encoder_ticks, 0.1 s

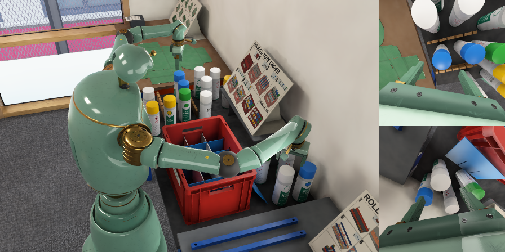R joints 93 34 -62 50 115 -114 3, 671 -329 264, 16 17 -97, -73 68 0, 86. L joints 127 75 -116 80 -118 109 -60, 481 544 264, 2 -1 -100, -47 -88 0, 86. Torso joints 270. Base. Camera -37 -1133 1264, 25 73 -64, 95 -32 1
3107,2438,1345,2620,3354,753,2087,86,3490,2896,730,2956,703,3292,1370,86,270,0,0,2048

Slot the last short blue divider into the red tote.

3071,2434,1345,2616,3318,794,2061,86,3490,2895,730,2955,703,3292,1370,86,270,0,0,2048
